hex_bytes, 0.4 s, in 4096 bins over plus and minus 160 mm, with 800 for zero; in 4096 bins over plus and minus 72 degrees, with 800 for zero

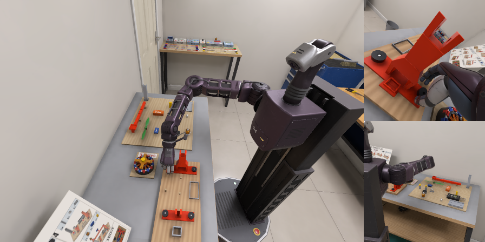R -24 718 459, 0 100 0, -2 0 -100, 33, tips 10 14 105, 20 60 106, 5 60 105, -8 33 56, -17 33 50. Base. Camera 1614, 3 66 75, 100 -4 0

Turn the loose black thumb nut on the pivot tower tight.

77B6DE7FD800800800A9E8017FC7FF800800800800800800800800800800800800800800800
